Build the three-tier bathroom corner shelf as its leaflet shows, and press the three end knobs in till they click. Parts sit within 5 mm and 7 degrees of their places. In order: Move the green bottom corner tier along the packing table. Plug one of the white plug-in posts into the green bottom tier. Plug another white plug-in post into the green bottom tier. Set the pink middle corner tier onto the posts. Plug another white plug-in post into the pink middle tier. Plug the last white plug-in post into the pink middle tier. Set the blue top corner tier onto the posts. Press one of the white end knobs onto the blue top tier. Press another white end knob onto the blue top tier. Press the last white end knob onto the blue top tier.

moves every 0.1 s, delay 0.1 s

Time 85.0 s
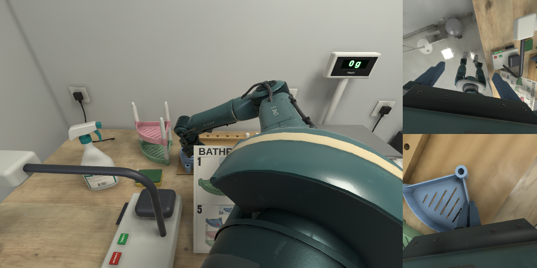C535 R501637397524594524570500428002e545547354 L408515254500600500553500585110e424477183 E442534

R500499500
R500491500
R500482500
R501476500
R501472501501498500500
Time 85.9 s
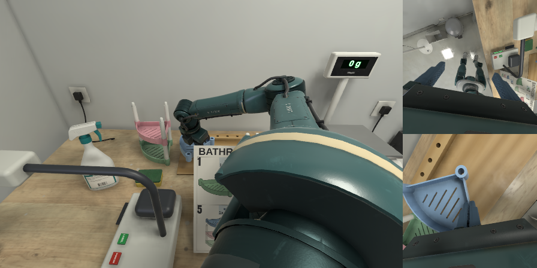C535 R502618399523593527575501434002e554544351 L408515254500600500553500585110e424477183 E442534

R502488502
hold
hold
R500500500501500500500
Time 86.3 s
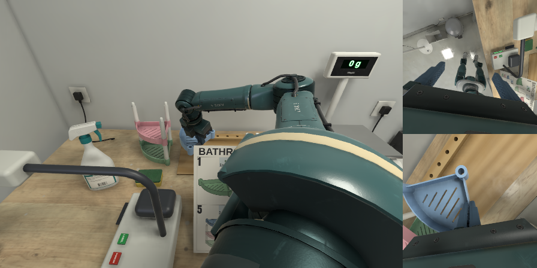C535 R502613399522594528578501437002e555543351 L408515254500600500553500585110e424477183 E442534

hold
R501495502
R503487505500498500500
R506475509500496500500
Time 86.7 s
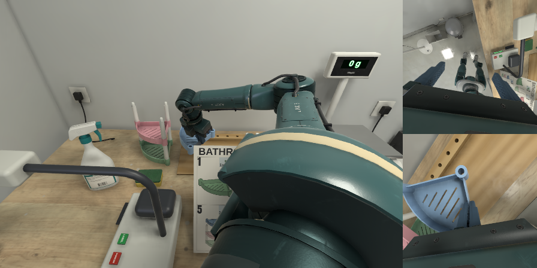C535 R503611400521593529578501438002e556543351 L408515254500600500553500585110e424477183 E442534

R508464514500495500500
R508457516500495500500
R507454518500494499500
R503454518500493499500
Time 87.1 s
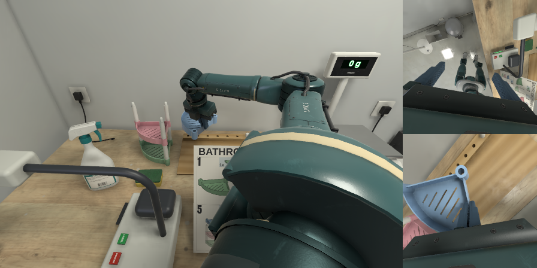C535 R506593407519593530583501445002e558542350 L408515254500600500553500585110e424477183 E442534

R496454518500492500500
R489456517501490500500e484488505
R480461516501487499500e478484507
R470467514501485500500e475485507
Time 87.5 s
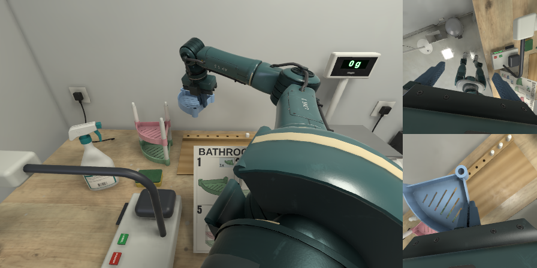C535 R502574415515593533591500458002e552537352 L408515254500600500553500585110e423477183 E442534

R461474511501484500500
R454483508501483500500
R450492505500484500500
R449499501500485501500
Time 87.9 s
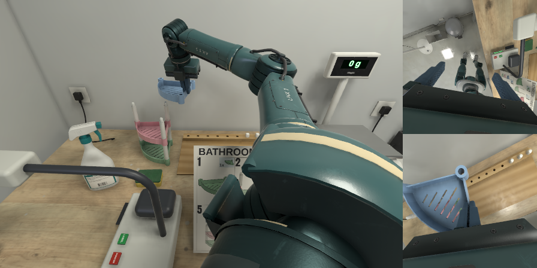C535 R483566419507593536598499482002e537532355 L408515254500600500553500585110e424477183 E442534

R450507497500487501500
R452514495500489500500
R457519493500491500500
R464520492500492501500
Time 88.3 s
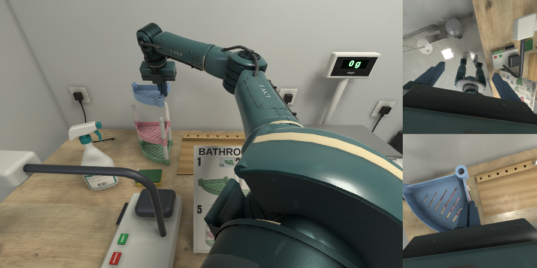C535 R462572417501593536600499499002e523532355 L408515254500600500553500585110e424477183 E442534

R474517493500494501500
R485510495500497500500
R494504498
hold
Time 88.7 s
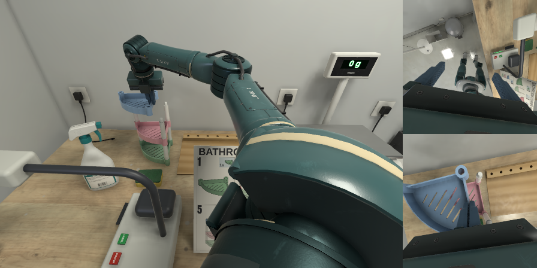C535 R454577415499593536600499505002e518533355 L408515254500600500553500585110e424477183 E442534

R500500500
hold
R505501500
R515502500500500501500
R522504501499500501500
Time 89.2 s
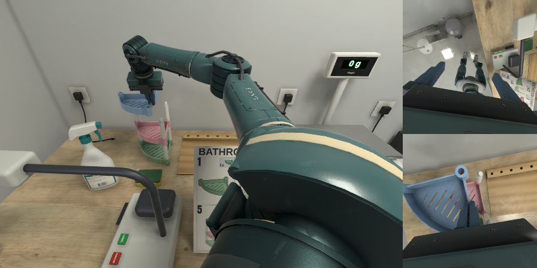C535 R456578415499593536600499505002e521534356 L408515254500600500553500585110e424477183 E442534

R524504502
R518505501
R508506500
R501507500
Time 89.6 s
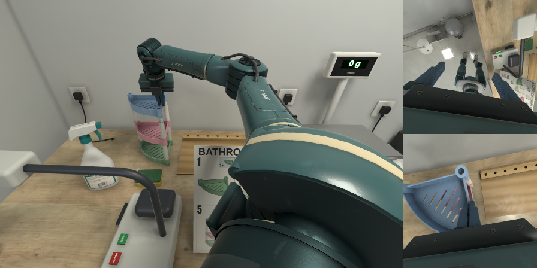C535 R464580415498594535600500505002e528535356 L408515254500600500553500585110e423477182 E442534

R500509500
R500510500
R500510500
R500507500
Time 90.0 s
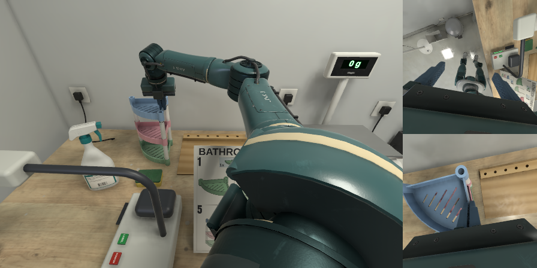C535 R464584415498594535600500505002e528537356 L408515254500600500553500585110e424477183 E442534

hold
hold
hold
R500502500500500500522
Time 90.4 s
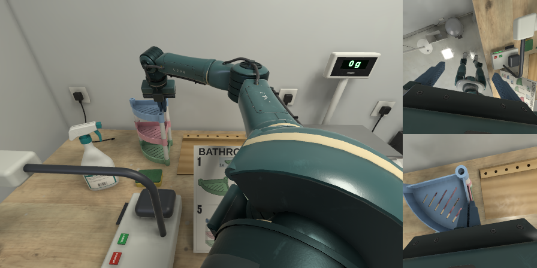C535 R464585415498594535600500505002e528537356 L408515254500600500553500585110e424477183 E442534

hold
hold
hold
hold
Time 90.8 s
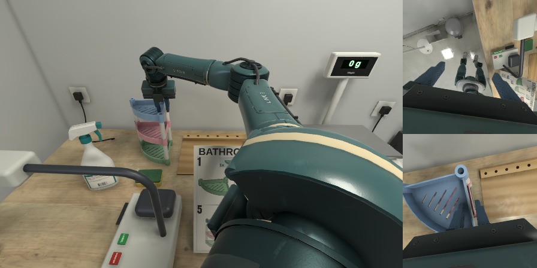C535 R464585415498594535600500505024e529537356 L408515254500600500553500585110e424477183 E442534

hold
R500494499
R500484498
R502473496500500500513
R506465495
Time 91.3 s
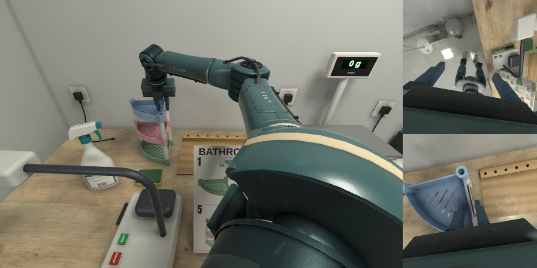C535 R464580414498594535600500505024e529535356 L408515254500600500553500585110e424477182 E442534

R518469498502500500500
R535482505505500500500
R547495511508500500500
R551503514509500501500
